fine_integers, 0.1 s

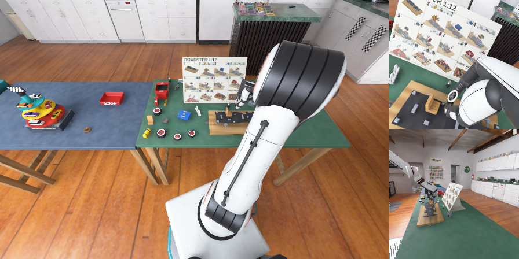R 508 -360 140, 8 23 -97, 89 -45 -4, 2, tips 21 48 176, 23 80 178, 9 63 90, -15 60 80, -31 59 73. Base. Camera 10 125 733, 56 -24 -79, -39 -92 0
50753,-36024,14001,-25283,-15541,-2875,215,2118,4827,17632,2268,8007,17837,913,6338,8989,-1458,6032,8020,-3114,5926,7273,0,0,0

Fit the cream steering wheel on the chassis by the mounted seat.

50252,-36509,11001,-25671,-15829,-2604,36,2228,6033,17276,2467,6733,17417,905,6327,8959,-1489,6074,7991,-3017,5894,7357,-1,-2,-1
